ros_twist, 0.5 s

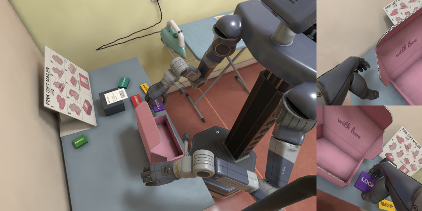R 423 -191 107, 0 0 -100, 100 -5 0, 50, tips 15 14 124, 21 79 126, 4 79 125, -13 79 122, -28 76 109. L 560 136 143, 13 -21 -97, -95 26 -18, 75, tips 14 -2 125, 21 -92 125, 4 -92 125, -13 -92 122, -27 -90 109. Base. Camera 629 385 954, -20 -55 -81, -92 38 -3

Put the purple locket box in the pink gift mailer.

right_twist: {linear: {x: 0.037, y: 0.221, z: -0.005}, angular: {x: 0.00, y: 0.00, z: -0.01}}
right_gripper: {position: 0.035}
right_thumb: {thumb_x: 0.000, thumb_y: 0.000, thumb_z: 0.000}
right_index: {index_x: 0.000, index_y: 0.000, index_z: 0.000}
right_middle: {middle_x: 0.000, middle_y: 0.000, middle_z: 0.000}
right_ring: {ring_x: 0.000, ring_y: 0.000, ring_z: 0.000}
right_little: {little_x: 0.000, little_y: 0.000, little_z: 0.000}
left_twist: {linear: {x: 0.000, y: 0.001, z: 0.000}, angular: {x: 0.00, y: 0.00, z: 0.00}}
left_gripper: {position: 0.075}
left_thumb: {thumb_x: 0.000, thumb_y: 0.000, thumb_z: 0.000}
left_index: {index_x: 0.000, index_y: 0.000, index_z: 0.000}
left_middle: {middle_x: 0.000, middle_y: 0.000, middle_z: 0.000}
left_ring: {ring_x: 0.000, ring_y: 0.000, ring_z: 0.000}
left_little: {little_x: 0.000, little_y: 0.000, little_z: 0.000}
cmd_vel: {linear: {x: 0.000, y: 0.000}, angular: {z: 0.000}}
